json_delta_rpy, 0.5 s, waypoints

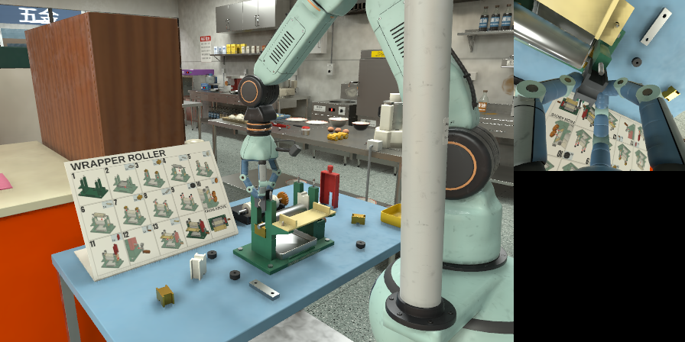R 409 89 187, 0 0 -100, -1 100 0, 16, tips 0 -31 146, 9 6 142, -3 5 144. Base. Camera -285 672 501, 74 -61 -27, -64 -77 0

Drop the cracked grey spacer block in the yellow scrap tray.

{"arm": {"position": {"x": -2.3, "y": -9.7, "z": 92.4}, "rotation": {"roll": 0.0, "pitch": 0.1, "yaw": 0.1}, "grip": 0.01, "thumb": {"thumb_x": 0.0, "thumb_y": 15.7, "thumb_z": -5.8}, "index": {"index_x": -8.0, "index_y": -5.0, "index_z": -4.7}, "middle": {"middle_x": 11.0, "middle_y": -13.1, "middle_z": -9.0}}, "base": {"forward": -0.1, "left": 0.1, "turn_left": 0.0}}
